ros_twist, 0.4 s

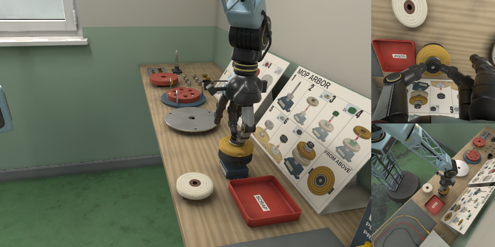R 698 -180 988, 0 0 -100, 44 90 -1, 29, tips 0 -27 175, 30 95 176, 0 25 178, -30 97 176. Base. Camera 137 -635 1372, 56 69 -45, 78 -62 2

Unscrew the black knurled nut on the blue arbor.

twist: {linear: {x: 0.001, y: -0.001, z: 0.000}, angular: {x: 0.00, y: 0.01, z: 1.73}}
gripper: {position: 0.014}
thumb: {thumb_x: 0.000, thumb_y: 0.000, thumb_z: 0.000}
index: {index_x: 0.000, index_y: 0.000, index_z: 0.000}
middle: {middle_x: 0.000, middle_y: 0.000, middle_z: 0.000}
ring: {ring_x: 0.000, ring_y: 0.000, ring_z: 0.000}
cmd_vel: {linear: {x: 0.000, y: 0.000}, angular: {z: 0.000}}
